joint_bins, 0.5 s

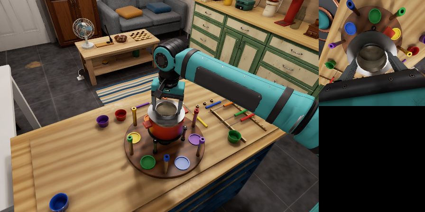R joints -15 0 88 0 91 60, 638 150 218, 0 0 -100, 71 70 0, 84. Camera 223 486 726, 59 -43 -68, -57 -82 3

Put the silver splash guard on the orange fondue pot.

129 128 129 128 127 127 171
